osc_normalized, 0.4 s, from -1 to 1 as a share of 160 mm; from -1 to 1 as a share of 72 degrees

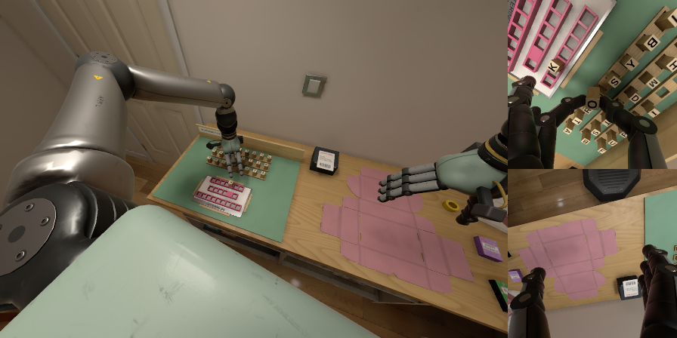R 436 -212 376, 0 0 -100, 0 100 0, 126, tips 0 -75 145, 23 74 147, 0 74 147, -23 74 147. L 519 356 113, -5 -4 -100, 75 66 -6, 13, tips 0 17 145, 23 -81 144, 0 -14 147, -23 -81 144. Base. Head 28 53. Camera 121 36 714, 53 28 -80, 47 -88 0

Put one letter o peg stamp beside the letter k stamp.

[-0.001, -0.003, 0.000, 0.000, 0.000, 0.000, -1.00, 0.000, 0.000, 0.000, 0.000, 0.000, 0.000, 0.000, 0.000, 0.000, 0.000, 0.000, 0.000, -0.354, -0.258, -0.041, 0.004, 0.002, -0.370, 1.00, 0.000, 0.000, 0.000, 0.000, 0.000, 0.000, 0.000, 0.000, 0.000, 0.000, 0.000, 0.000, 0.000, 0.000, 0.000, 0.000, 0.000]
